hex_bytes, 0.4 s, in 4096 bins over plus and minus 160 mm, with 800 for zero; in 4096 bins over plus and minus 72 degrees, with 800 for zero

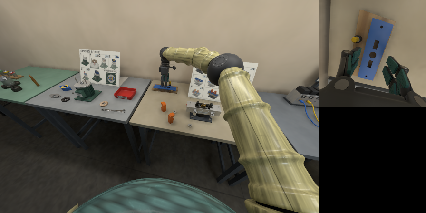R 44 457 820, 1 100 0, -23 1 -97, 70. Base. Camera 532, 0 67 74, 100 0 0

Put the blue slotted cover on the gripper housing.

81D7FA9707FE8007F0606800800800
